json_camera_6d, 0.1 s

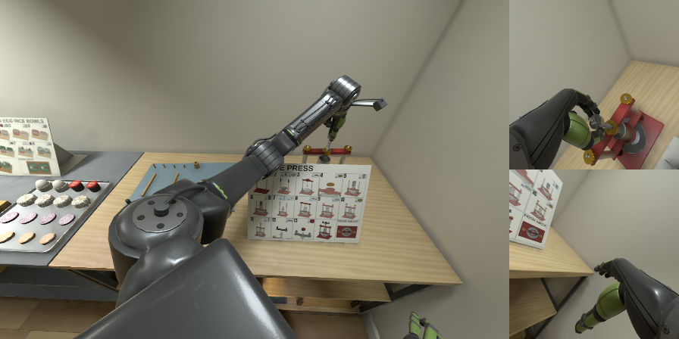R 354 404 409, 46 35 82, 64 -77 -3, 96, tips 15 -12 123, 21 106 124, 4 106 125, -13 107 122, -28 104 102. L 307 -135 671, 0 73 68, -42 62 -67, 26, tips 18 -27 123, 24 -67 125, 6 -69 125, -9 -40 63, -21 -39 57. Base. Head 51 43. Camera 646, 0 -74 -68
{"right": {"position": [0.354, 0.404, 0.409], "rotation": [-0.615, -0.539, 0.576, 0.642, -0.766, -0.030], "gripper": 0.096, "thumb": [0.015, -0.012, 0.123], "index": [0.021, 0.106, 0.124], "middle": [0.004, 0.106, 0.125], "ring": [-0.013, 0.107, 0.122], "little": [-0.028, 0.104, 0.102]}, "left": {"position": [0.307, -0.135, 0.671], "rotation": [0.908, 0.285, -0.308, -0.420, 0.617, -0.666], "gripper": 0.026, "thumb": [0.018, -0.027, 0.123], "index": [0.024, -0.067, 0.125], "middle": [0.006, -0.069, 0.125], "ring": [-0.009, -0.040, 0.063], "little": [-0.021, -0.039, 0.057]}, "base": [0.000, 0.000, 0.000], "head": [0.895, 0.742]}

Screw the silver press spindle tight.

{"right": {"position": [0.354, 0.404, 0.409], "rotation": [-0.615, -0.540, 0.575, 0.643, -0.765, -0.031], "gripper": 0.096, "thumb": [0.015, -0.012, 0.123], "index": [0.021, 0.106, 0.124], "middle": [0.004, 0.106, 0.125], "ring": [-0.013, 0.107, 0.122], "little": [-0.028, 0.104, 0.102]}, "left": {"position": [0.308, -0.136, 0.671], "rotation": [0.998, 0.046, -0.035, -0.056, 0.676, -0.735], "gripper": 0.028, "thumb": [0.015, -0.024, 0.124], "index": [0.024, -0.069, 0.125], "middle": [0.006, -0.066, 0.125], "ring": [-0.010, -0.040, 0.066], "little": [-0.021, -0.039, 0.060]}, "base": [0.000, 0.000, 0.000], "head": [0.892, 0.741]}
